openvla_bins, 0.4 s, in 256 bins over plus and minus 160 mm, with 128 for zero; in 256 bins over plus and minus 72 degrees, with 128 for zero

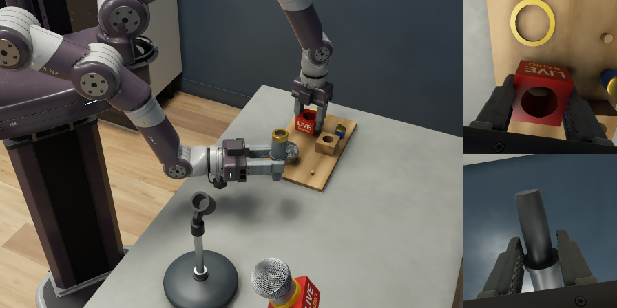R 104 11 1187, 100 -2 2, -3 -66 75, 40. L 211 -92 1437, 1 76 66, 82 37 -44, 53. Base. Camera 921, 0 -75 -66

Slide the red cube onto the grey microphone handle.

128 128 128 128 128 128 81 119 107 65 128 122 123 134 128 128 128
